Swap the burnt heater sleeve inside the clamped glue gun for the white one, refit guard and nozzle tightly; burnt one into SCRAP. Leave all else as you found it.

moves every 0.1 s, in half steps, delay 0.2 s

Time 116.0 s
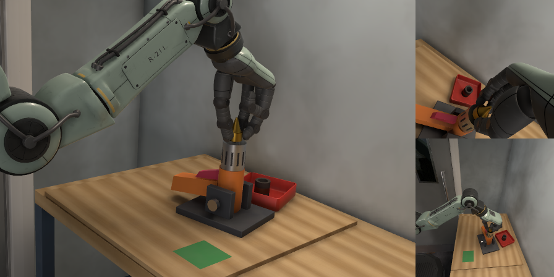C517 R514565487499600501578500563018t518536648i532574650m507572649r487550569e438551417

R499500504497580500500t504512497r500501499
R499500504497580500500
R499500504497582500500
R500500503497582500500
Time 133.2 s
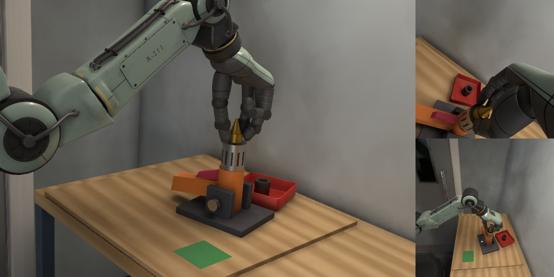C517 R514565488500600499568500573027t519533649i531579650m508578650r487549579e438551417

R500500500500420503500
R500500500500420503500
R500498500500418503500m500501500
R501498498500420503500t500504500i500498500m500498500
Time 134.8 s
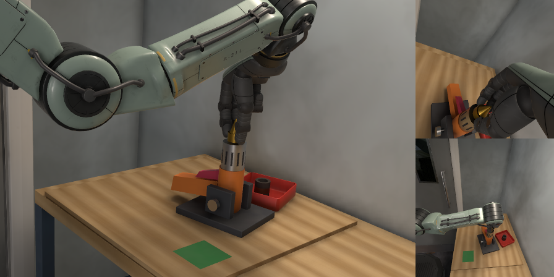C517 R515565487500600500480500598020t518536649i531575650m508575650r487549575e457535418

R498500503500582497500i499495499r500501497
R498500503500582497500r500501497
R498500503500582500500r500501497
R499500504500580500500
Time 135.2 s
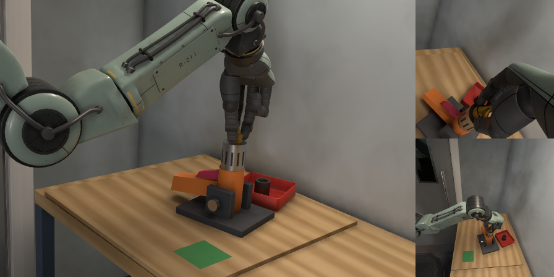C517 R514565487500600500548500588019t519536649i530575650m508574650r487550571e442549415

R499500504498580499500m499494497r500501498
R500500503497580498500
R500500503498578499500
R499500504498580499500t504514496m500495498r499501499
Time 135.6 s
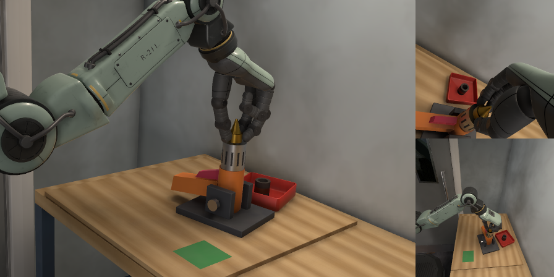C517 R514565487499600501586500550019t518536649i530575650m508574649r487550568e436552418

R502500504498582499500
R502498504498582499500
R502498504497584500500
R502500504497584500500
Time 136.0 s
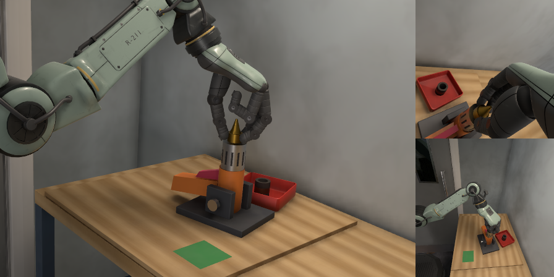C517 R514566487500600501600501492019t518536649i530575650m508573649r486551567e433549426

R502498504497566498500t502507498i500498499m500498499
R503498502498534499500t500499500i500501500m500499500
R503498502499512502500m500501500
R502498501t500499500i500501500
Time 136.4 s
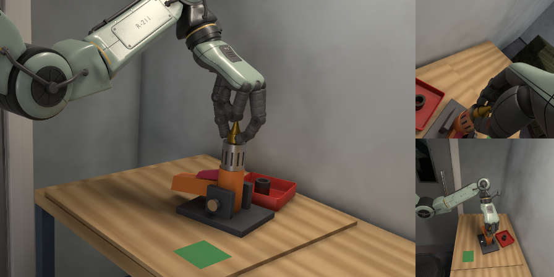C517 R514566488501600501582500442019t518537648i530575650m508574649r486552567e436539437

Ri500501500m500501500
Rt500499500i500502500m500501500
Rt501498500m500502500
R500500500500482500500
R500500500500450500500m500501499
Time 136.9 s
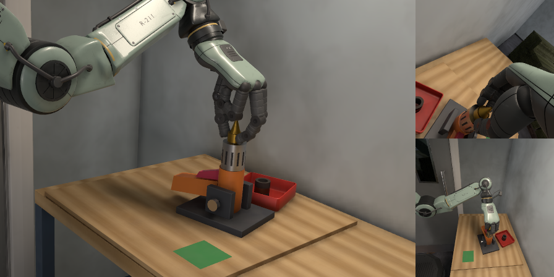C517 R514565488500600500580500440023t518534649i530577650m507576650r486552567e437537439

R500500497500428500500
R500500497500420500500r500499501
R498500499500416500500t500501500i500501500m500501501r500498505
R500500500502416501500r501499506
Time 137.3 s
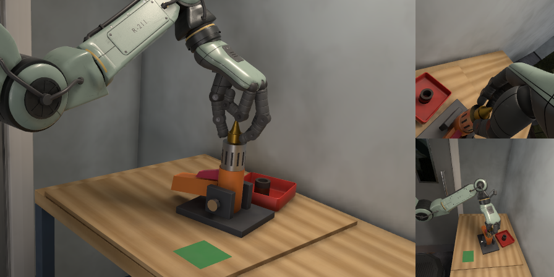C517 R514565488500600500597500476026t519533649i530578650m507577649r486552567e434546430

R501500498503418500500r501499506
R501500498503420500500m501501500r500499507
R501502498502420501500r500499506
R502500501502420501500r500499504
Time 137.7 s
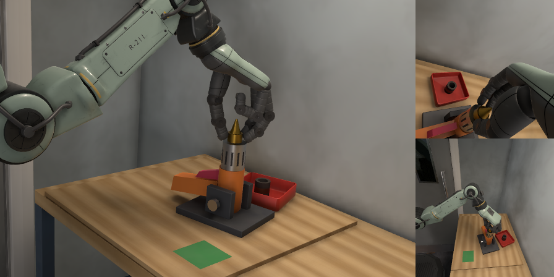C517 R514565488500600499595500531026t519533649i530578650m508578650r487550573e434551422

R502500501502420501500
R501500498502420501500
R501500498500420503500
R501498498500420503500t501500500
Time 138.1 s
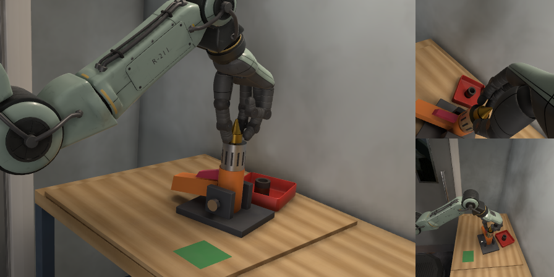C517 R514566488501600499553500585027t519533649i530578650m508579650r487548579e442549415

R503498500500420503500
R502500501500418503500
R500500500500422503500t500504500i500498500m500497500r500500501
R498498499500430503500t500505500i500496500m500495500
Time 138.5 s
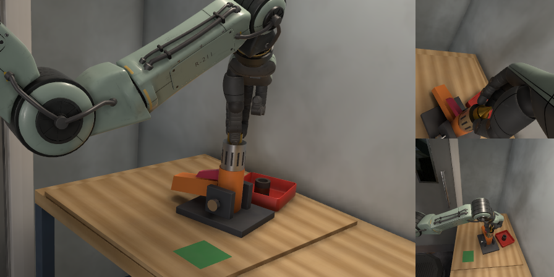C517 R514566488501600499503501600027t520533649i530578650m508579650r487548579e451542416

R500498500502436501500t500502500
R500498500502442501500t499499500i500496500m500495500
R500498500500466500500t500504499i500499500m500499500
R500498500500494500500t500509498i500498499m500499499r500500498
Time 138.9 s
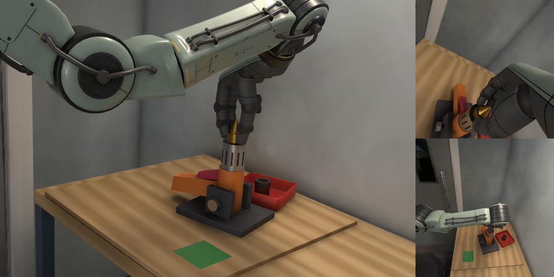C517 R514566488500600501445500584022t520535649i531576650m508575650r487548580e464524423

R498498499500524500500t501514497i499495498m499497498r500500496
R498500499500550500500t501514496i499494498m499495497
R498500499500560500500t502511497i499495498m499496498r500500496
R499500502500566500500t502512497i499494499r500500497
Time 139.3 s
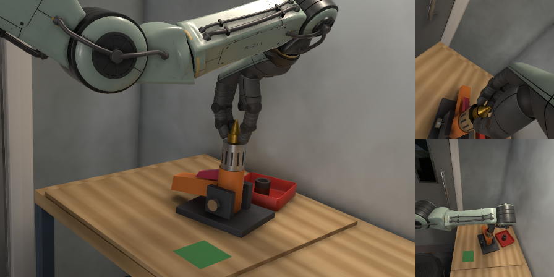C517 R515566488500600500448500585019t519537649i531575650m508574649r487548577e462529421

R499500502500574500500i499494498r500500497
R499498502500580500500m500496499r500501497
R499500502498582499500t503512497r500501497
R498500503498584499500
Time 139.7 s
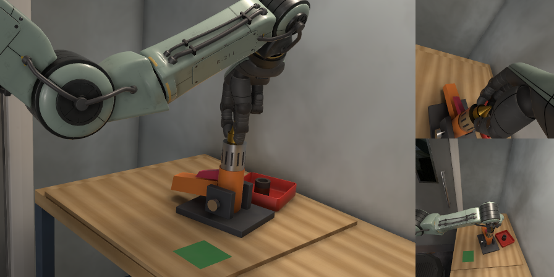C517 R514566487500600500498500600018t518537649i531575650m507573649r487549573e451543416

R498498503501582498500r500501497
R498498503501580498500
R499500504498580499500
R499500504498580499500r500501498
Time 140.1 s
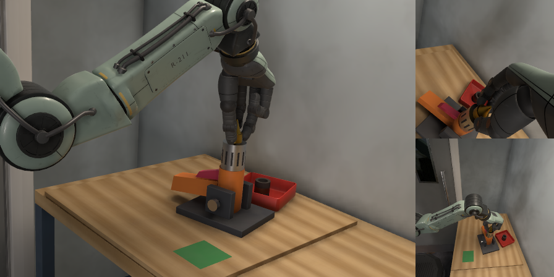C517 R514566487499600501557500582018t519537649i531575649m508573649r487550570e440551416

R499498504498580499500
R499500504498580499500
R499500504498580499500
R501498506498582499500
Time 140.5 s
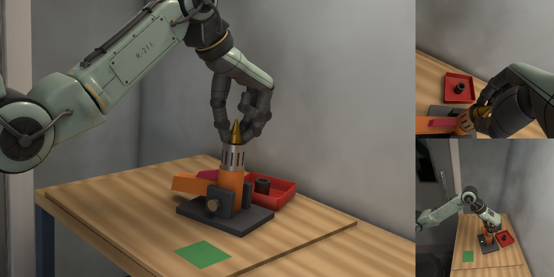C517 R514566487499600501591501541018t519537649i530575649m508573649r486551568e435552420

R501498506498584499500
R502498504498582499500
R502498504497582500500t503511497i499495499m500497499r500501500
R502498504497560500500t502505499i500498500m500499500
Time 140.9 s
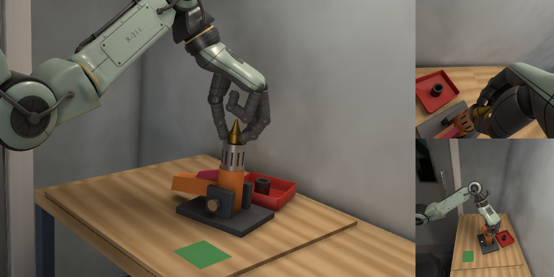C517 R514566487500600501598501480018t518537649i530575649m508573649r486551567e434547430

R502498504498530499500t500499500i500501500m500500499r500499500
R502498501498510499500m500501500r500499500
hold
Rt501500500i500501500m500501500
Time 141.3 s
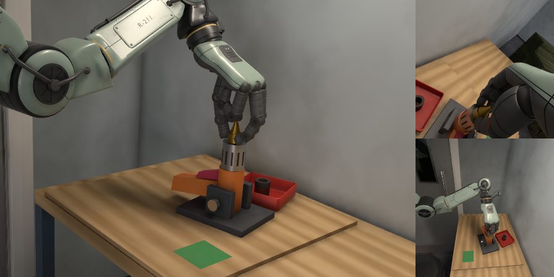C517 R514566488500600501580500441020t517536649i531575650m508574649r487552567e437538438

Rt501499500i500502500m500502500
Ri500501500
R502500501500476500500t501499500
R500500500499442502500i500499500
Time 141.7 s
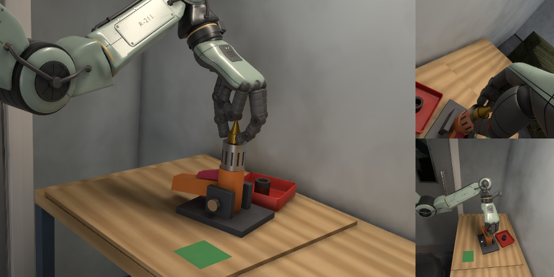C517 R514566488500600500580500440024t517534649i530577649m508576649r487551567e437537439

R498500499500424500500
R498500499502420501500m500501500r500500501
R500500497502418501500r500499502
R501500498500418500500i500501500r500499503
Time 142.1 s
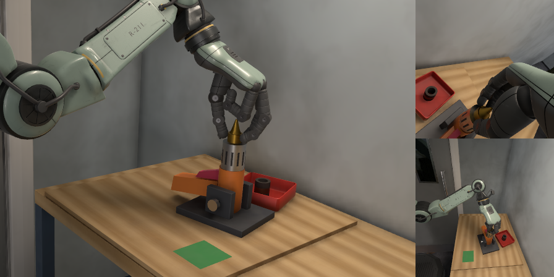C517 R514566488500600500598500480025t518533649i530577649m508577649r487551567e434545432

R500502500501418498500
R500500500502420501500
R501500498502420501500r500500501
R501500498503420502500t501500500m500501500r500499505
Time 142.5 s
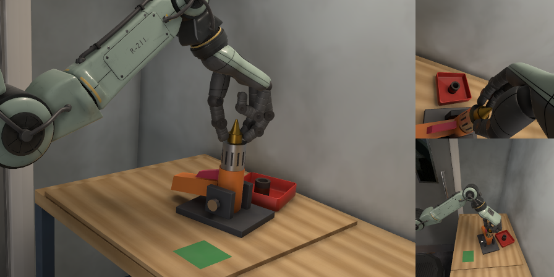C517 R514566488500600499591500541025t518533649i530577649m508577649r487550570e434551422

R501500498503420502500r500499506
R502498501502420501500
R502500501502420501500
R500500500500418503500i500501501r500500502
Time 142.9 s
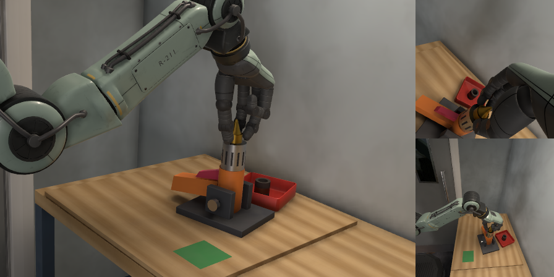C517 R514566488501600500551500586026t519533649i530577649m508578649r487549575e440550416

R501500498500418503500
R501498498500418503500t500502500m501501501r500500503
R500498500500424503500t500501500i500497500m501497501
R500498500500432503500t500501500i500494500m500496501
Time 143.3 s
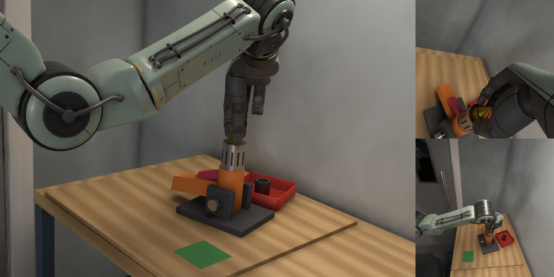C517 R514566488501600500492500600027t519533649i531579650m508578649r487549577e452542416

R500498500500436500500i500494500m500494500
R500498500500446500500i500499500m500494500
R498498499500470500500i500500499m500494499
R500500497500500500500t500505499i500495499m500498499
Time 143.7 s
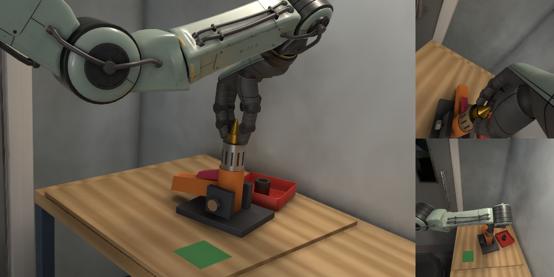C517 R514566488500600500440500580022t519534649i531575651m508574651r487549579e465524423

R500500497500532500500t501510498i499493499m500497498r500500497
R500500497500554500500t501514496i499491498m500495497
R500500497500562500500t502514496r500500496
R500500500500568500500m499494497r500500497
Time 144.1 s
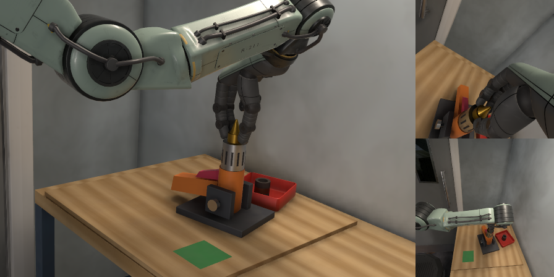C517 R514566488500600500450500587019t519535649i531573651m508573650r487549578e463526422

R500500500500576500500t503512497r500500497
R500500500500582500500r500500497
R500500500500582500500t503512497m500495498r500501497
R499500502498582499500
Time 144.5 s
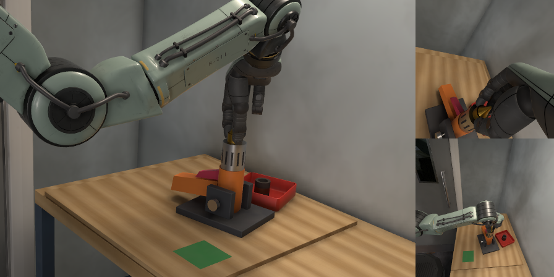C517 R514566488500600500502500600018t518536648i532573650m508572649r487549574e453540416

R499500502498582499500r500501497
R499500502500580497500
R499500502498578499500r500501497
R499500502498578499500
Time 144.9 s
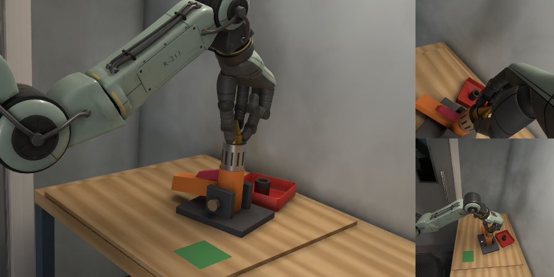C517 R514566487500600500566500575018t518536648i532573650m508572649r487550570e439551416

R499500502498578499500
R498500503498580499500
R499500504498580499500
R500500503497582500500
